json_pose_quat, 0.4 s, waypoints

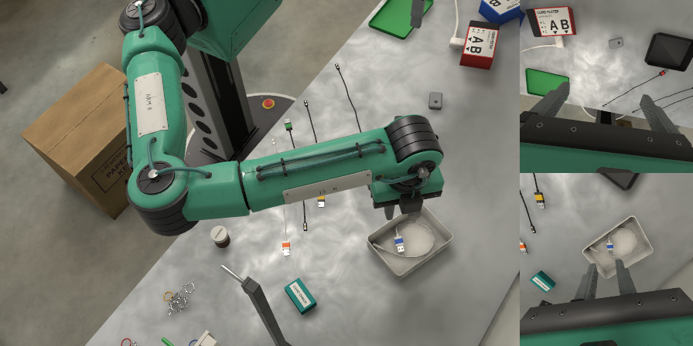R 638 -288 141, 1 0 -100, 74 67 1, 28. L 501 98 260, 0 0 -100, 0 -100 0, 110. Camera 756 -697 973, -39 36 -85, 82 56 -15
{"right": {"position": [0.638, -0.288, 0.141], "rotation": [0.002, 0.407, 0.913, 0.002], "gripper": 0.028}, "left": {"position": [0.501, 0.098, 0.260], "rotation": [0.001, -1.000, -0.001, 0.001], "gripper": 0.110}}

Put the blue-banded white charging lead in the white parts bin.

{"right": {"position": [0.631, -0.288, 0.159], "rotation": [0.000, 0.407, 0.913, 0.001]}, "left": {"rotation": [0.000, -1.000, -0.001, 0.001]}}
